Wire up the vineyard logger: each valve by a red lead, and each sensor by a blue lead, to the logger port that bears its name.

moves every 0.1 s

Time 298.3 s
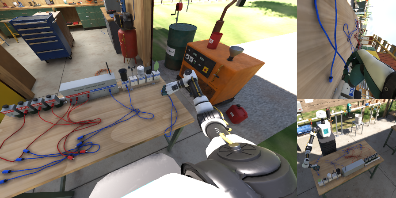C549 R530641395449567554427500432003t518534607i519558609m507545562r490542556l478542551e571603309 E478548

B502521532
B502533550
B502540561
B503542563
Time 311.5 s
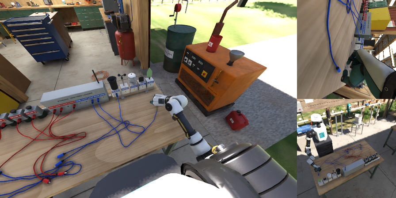C549 R517646376495567574400500493009t518530607i518564608m507543574r490540566l479539560e569626271 E478548

hold
R499504505500499500500
R499510512500497500500
R499514517500497500500
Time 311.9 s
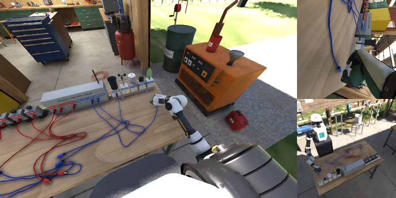C549 R517648378494567574400500492009t518530607i518564608m507543574r490540566l479539560e568626273 E478548

R499514517501497500500
R499514511
R498513506
R499510501
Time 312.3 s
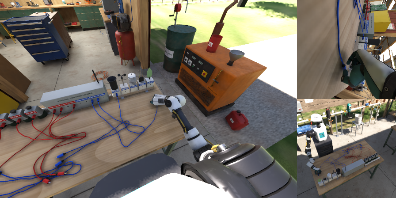C549 R516654383492567574401500489009t518530607i518564608m507543574r490540566l479539560e566626276 E478548

R499506500t500505499i501495500
R500503500500500499500
Rt500504500i501495500
Rt500502500i500495500
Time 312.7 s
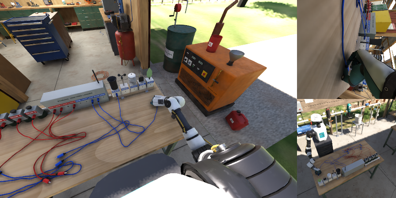C549 R516656384492567574401500489003t518534606i518560608m507543574r490540566l479539560e565626276 E478548

R499499499t500500499i500497499l500500499
Rt501507496i502492495m500500498r500500498l500500498
Rt502512493i503488492m500500497r500500497l500500497
Rt501508496i501492496m500500497
